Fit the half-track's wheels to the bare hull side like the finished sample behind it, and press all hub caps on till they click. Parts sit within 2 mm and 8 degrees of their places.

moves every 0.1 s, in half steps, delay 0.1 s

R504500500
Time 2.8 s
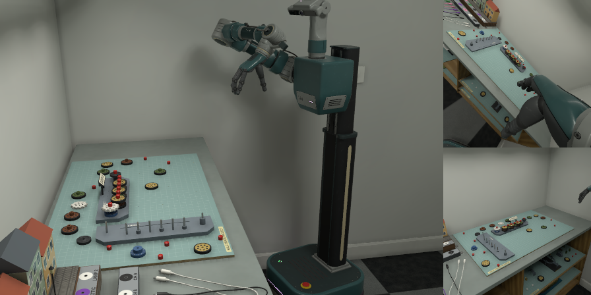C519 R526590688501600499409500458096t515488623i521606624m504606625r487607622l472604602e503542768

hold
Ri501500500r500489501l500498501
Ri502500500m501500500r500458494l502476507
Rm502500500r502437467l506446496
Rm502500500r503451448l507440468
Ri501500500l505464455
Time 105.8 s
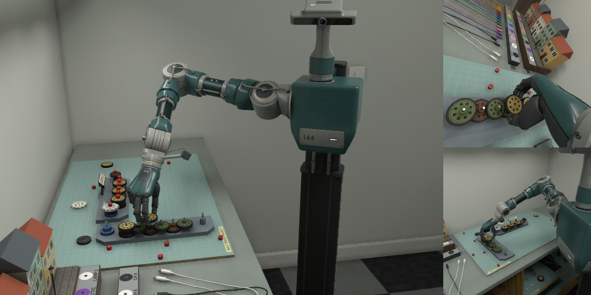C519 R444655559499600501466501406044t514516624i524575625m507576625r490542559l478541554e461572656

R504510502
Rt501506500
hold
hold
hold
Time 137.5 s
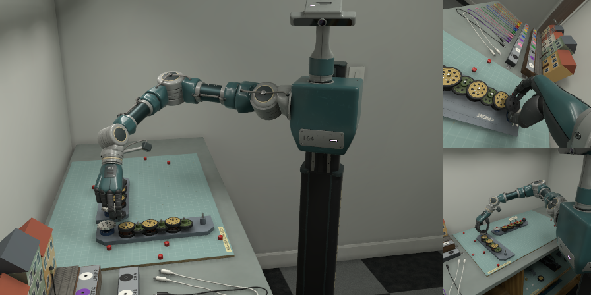C519 R424652559499600502508502400036t514520624i524572626m507570626r490541560l478540555e457578650

R614500526500460500500t501507499
R614498526500460498500i499497500
R614500526500462498500
R614498524500462498500
R614500524500464498500
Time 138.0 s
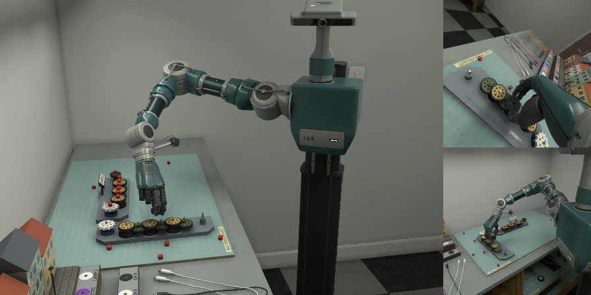C519 R452652565499600501540501408035t514521624i524572626m507570625r490542559l479540554e461570657

R612498524500468500500
R602500522500474500500
R588502520502480500500t501505499i500497499
R559514514502488498500
R535522507500494498500r500500501l500500501
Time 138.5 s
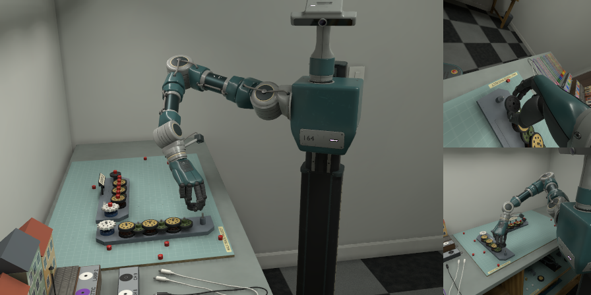C519 R478652570499600501562501422035t515520624i524572626m507570625r490542559l479540554e464566659

R516520503
R508508499500498500500
hold
R502498500
hold
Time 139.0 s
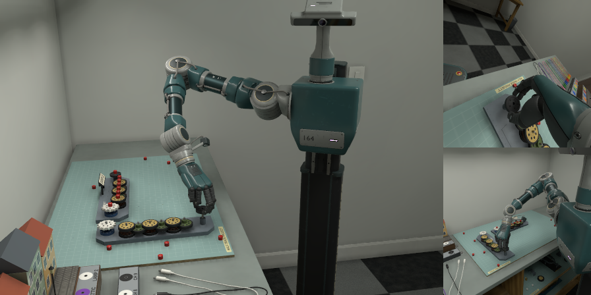C519 R482655571499600501565501424035t515520624i524572625m507570625r490542560l478540555e463567658

R502500500
R502502498
R502508496
R502512498
R504512500
hold
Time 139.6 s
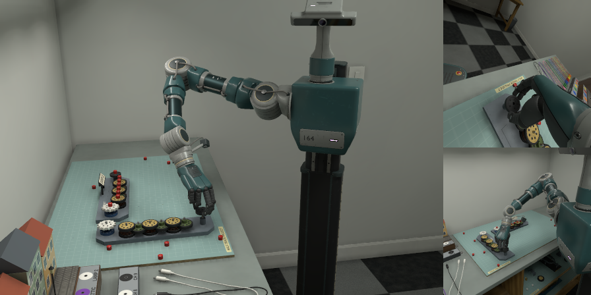C519 R482656571500600501564501424035t515520624i524572625m507570625r490542560l478540555e462568658

hold
hold
R502508500
R502516500
R502518500
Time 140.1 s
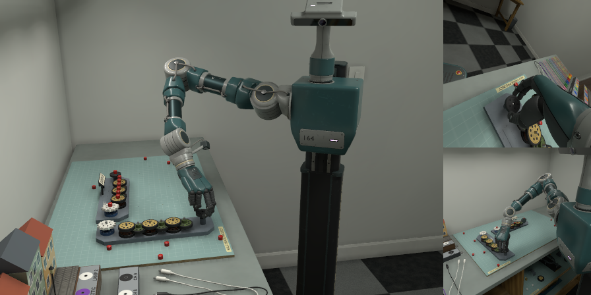C519 R482658571499600501565501424035t515520624i524572625m507570625r490542560l478540555e462569657

R502512500
hold
hold
hold
R504500500t500503500i500499500m500499500
R504502500t501500500i500499500m500499500
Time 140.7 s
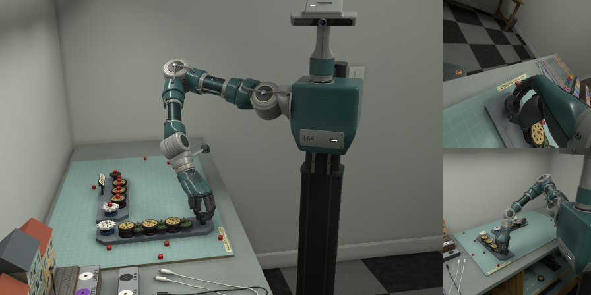C519 R482660571499600501565501424035t515520624i524572625m507570625r490542560l478540555e461570656

R502500500t500499500i500501500m500501500
R502498500t500498500i500502500m500502500
R502496500t500498500i500503500m500503500
R504492500t500497500i500503500m500503500
R502472500t500499500i500503500m500505500r500500502l500500502
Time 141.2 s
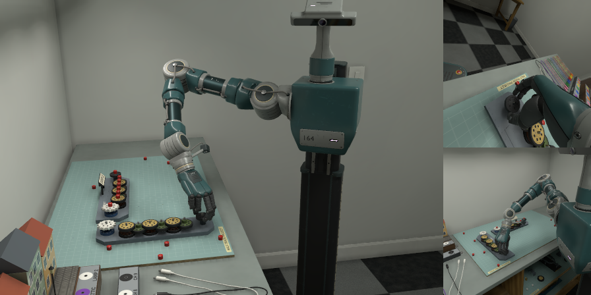C519 R482660571499600501565501424041t515518624i524575626m507573626r490542560l478540555e461570656

R498454496500504500500r500498503l501499503
R477454488500514500500r500498503
R458468481500526500500r500499503l501499502
R444484474500534500500l500500502
R444492472500538500500r500500502
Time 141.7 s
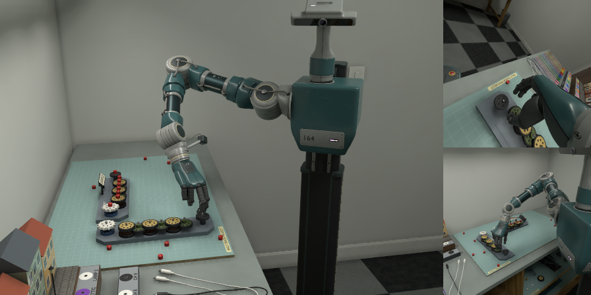C519 R476652568500600501555501417045t515517624i524577626m507577626r490540564l479539558e463567659

R446498474500540500500
R450498476500542502500
R454500477500542502500
R454500477498542502500
R456500479498540500500
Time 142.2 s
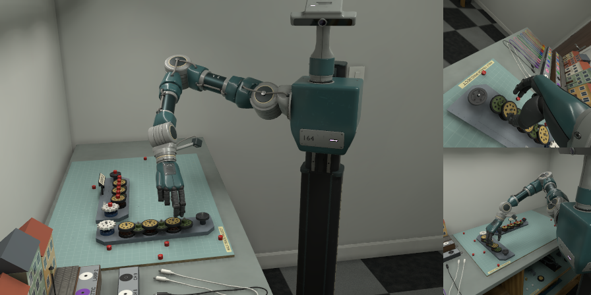C519 R463651562499600501523501403045t515517624i524577626m507577626r490540566l478539559e462566657

R458498479500540500500
R458498479500540500500
R458500479500542500500
R458500481500542500500
R458498481500542502500
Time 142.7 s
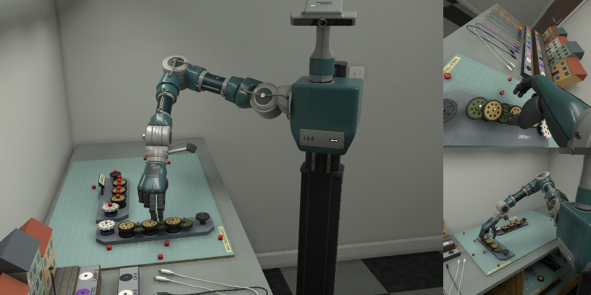C519 R451652556500600501488501401045t515517624i524577626m507577626r490540566l478539559e461566654

R460498481500542502500
R460498481498542500500
R458498479498542500500
R456500479500540500500
R458500479500540500500
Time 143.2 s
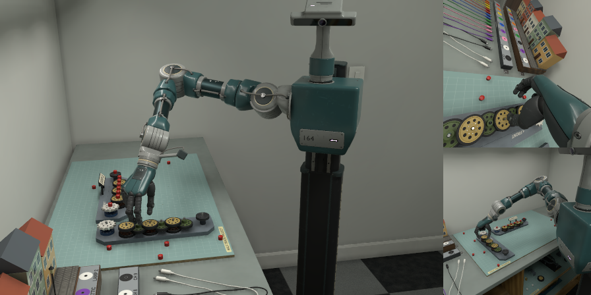C519 R440652551500600500454500411045t515517624i524577626m507577626r490540566l478539559e458572651

R456500479500540502500
R454500477500542502500
R452502476500542502500
R446506474500540500500
R444510474500538500500
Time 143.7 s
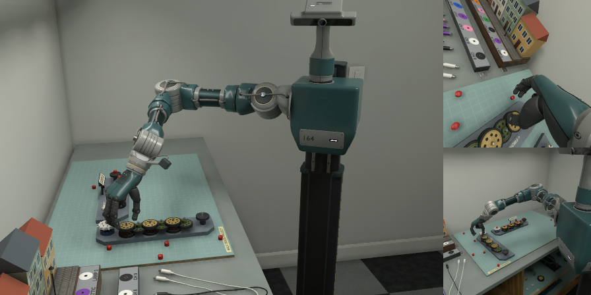C519 R429652546499600501428500430045t515517624i524577626m507577626r490540566l478539559e455584644

R450516476500532500500
R460524481500524502500
R477536490500514502500
R492544497
R502532502
